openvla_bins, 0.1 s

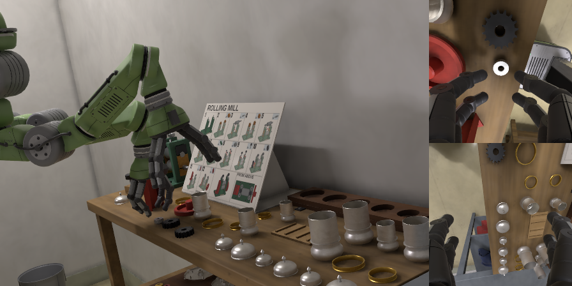R -63 59 1230, 37 92 10, 81 -37 45, 126, tips 18 -74 147, 18 74 147, -18 74 147, -18 -74 147. L -168 176 1505, 11 96 25, -77 24 -59, 37, tips 19 26 146, 18 -26 147, -18 -26 146, -18 26 146. Base. Camera 430, -17 -97 -16

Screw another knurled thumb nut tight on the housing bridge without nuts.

128 128 128 128 128 128 255 128 128 128 128 128 128 128 128 128 128 128 128 129 134 129 128 128 128 74 128 128 128 128 128 128 128 128 128 128 128 128 128 128 128
